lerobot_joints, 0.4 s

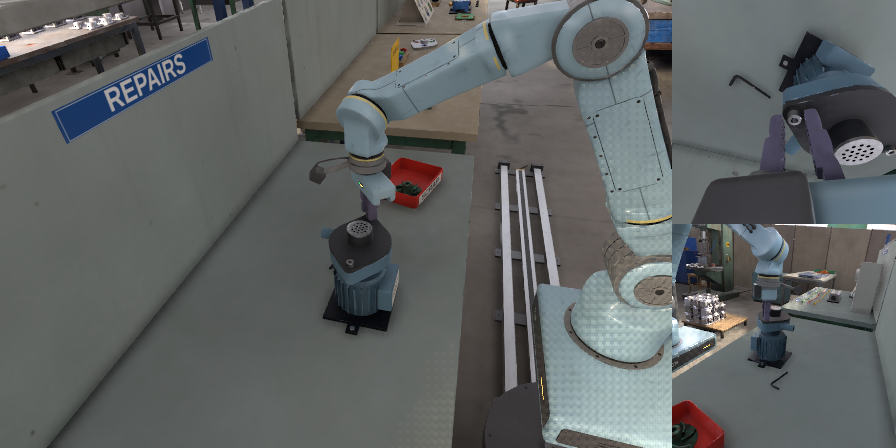R joints -1 22 -3 98 -18 70 121, 546 -10 185, 0 1 -100, -61 79 0, 20. Torso joints 412. Camera 388 629 648, 26 -75 -61, -96 -29 -6
{"j1.pos": -0.9, "j2.pos": 21.7, "j3.pos": -2.9, "j4.pos": 98.3, "j5.pos": -17.8, "j6.pos": 70.3, "j7.pos": 120.6, "grip.pos": 28, "t1.pos": 411.6}

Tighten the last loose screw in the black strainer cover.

{"j1.pos": 5.6, "j2.pos": 22.3, "j3.pos": 7.1, "j4.pos": 97.4, "j5.pos": -22.2, "j6.pos": 70.5, "j7.pos": 74.3, "grip.pos": 28, "t1.pos": 411.6}
